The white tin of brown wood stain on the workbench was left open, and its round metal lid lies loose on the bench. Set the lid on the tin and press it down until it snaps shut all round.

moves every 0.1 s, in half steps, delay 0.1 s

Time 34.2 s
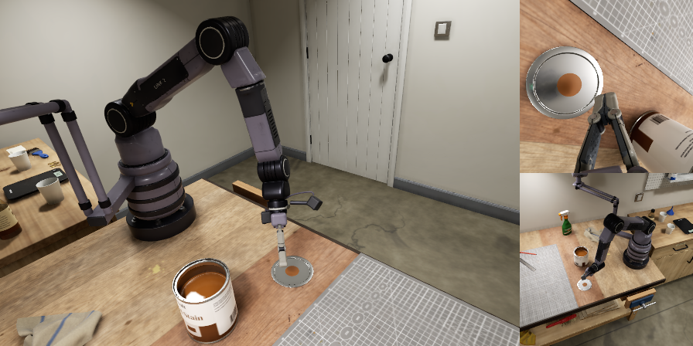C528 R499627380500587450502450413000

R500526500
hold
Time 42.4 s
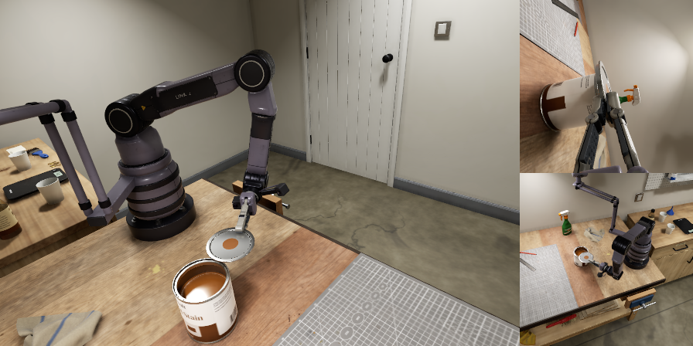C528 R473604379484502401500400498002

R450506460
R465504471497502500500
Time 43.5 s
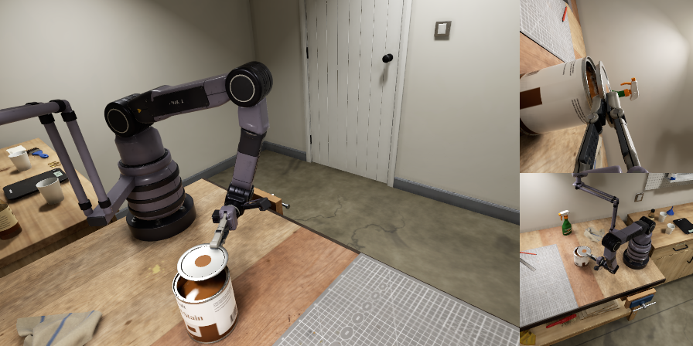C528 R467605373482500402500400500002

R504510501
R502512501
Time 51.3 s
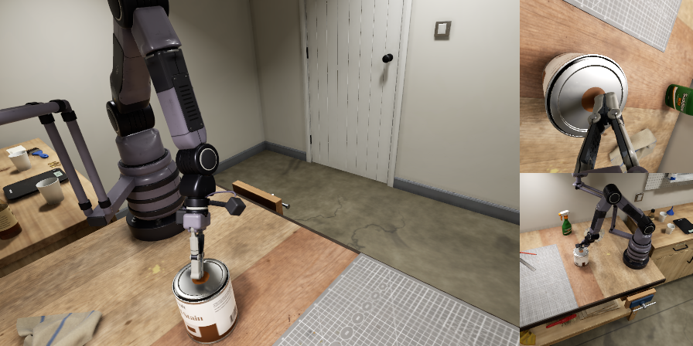C528 R461601355491587451485450415000

R500498500
hold
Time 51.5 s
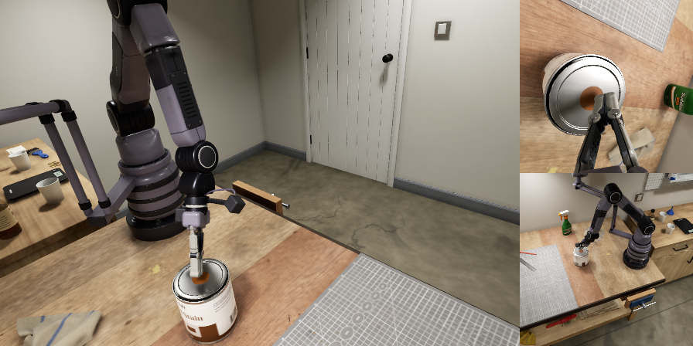C528 R461601355491587451485450415000

R502496501500500500540
R501476506500500500540
R502454511498500499540
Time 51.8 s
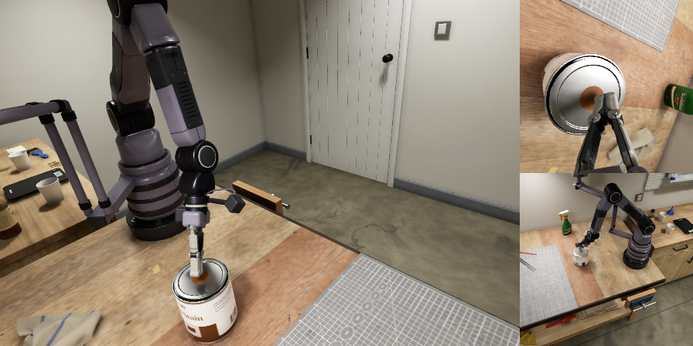C528 R461600355491587451485450415000

R502440514498500499540
R505436514500500500540
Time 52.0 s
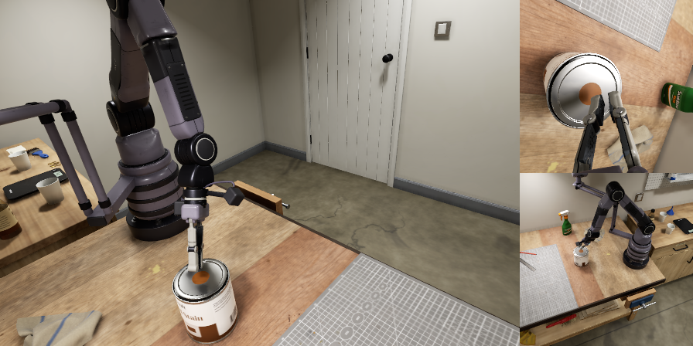C528 R461595356491586451485450415015

R504438515502500501540
R502442514500500500540
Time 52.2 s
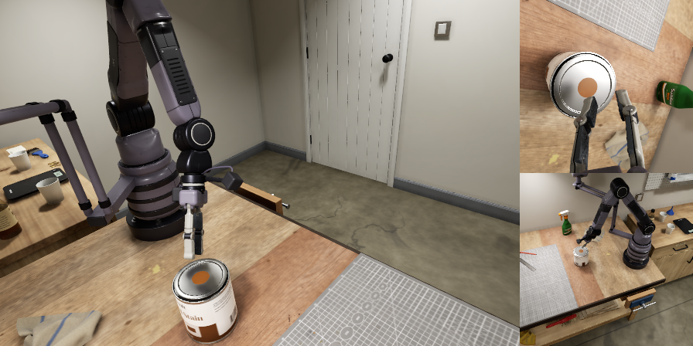C528 R461588358491587451485450415033

R502452511500500500540
R502464507500500500540
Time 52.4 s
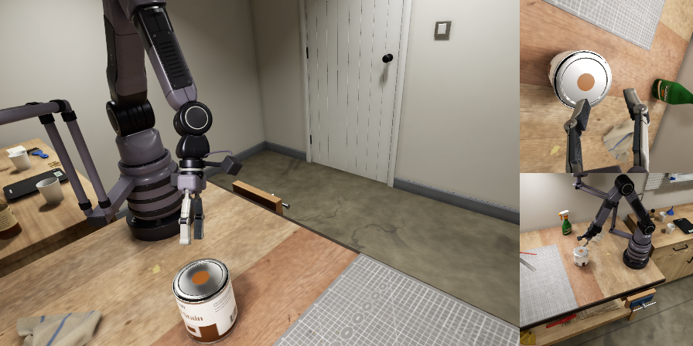C528 R461582359491587451485450415051

R502476504500500500537
R500484503
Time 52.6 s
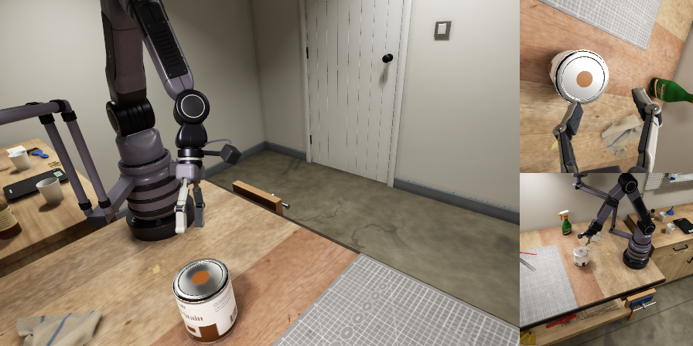C528 R462579360491587451485450415068

hold
hold
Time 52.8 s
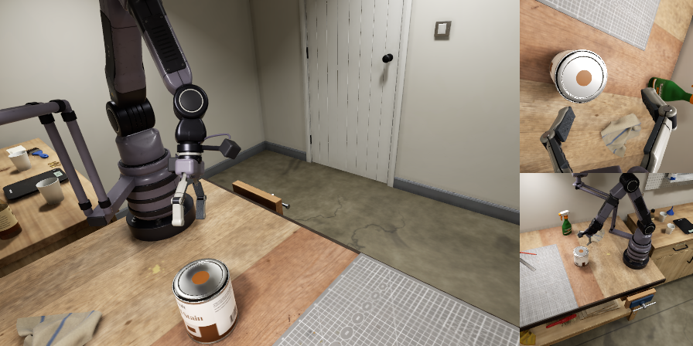C528 R462577360491587451485450415086

hold
hold
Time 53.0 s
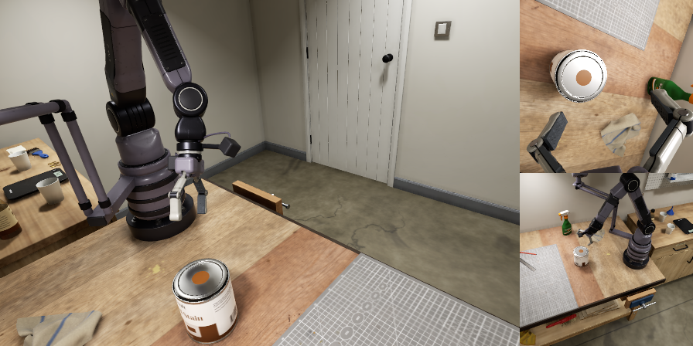C528 R462577360491587451485450415092

hold
hold
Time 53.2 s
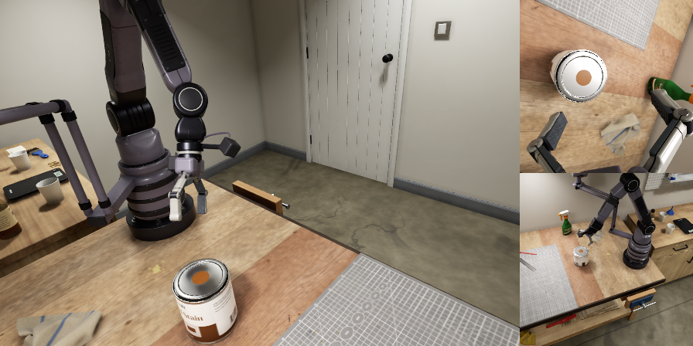C528 R462577360491587451485450415092

hold
hold
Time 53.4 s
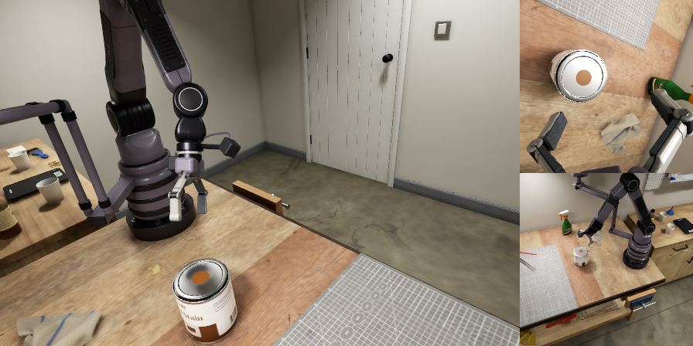C528 R462577360491587451485450415092

hold
hold
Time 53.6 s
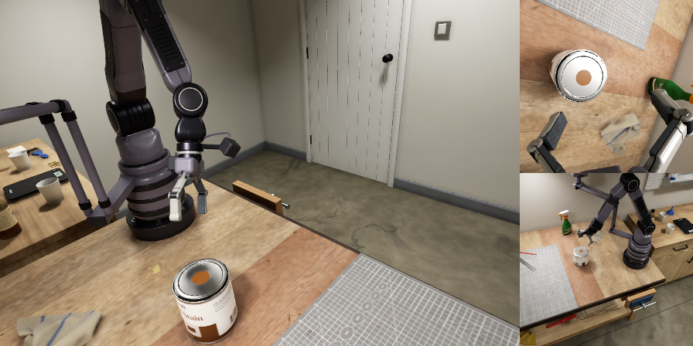C528 R462577360491587451485450415092

hold
hold
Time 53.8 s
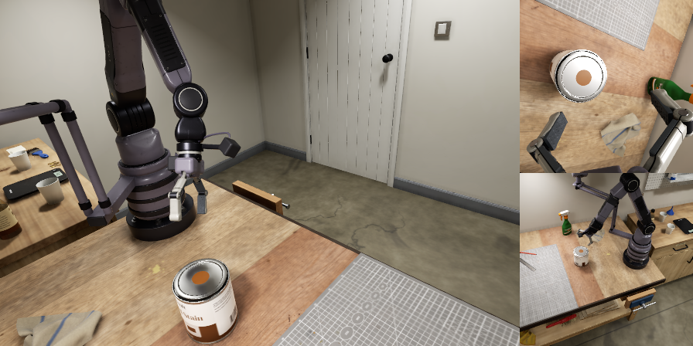C528 R462577360491587451485450415092

done
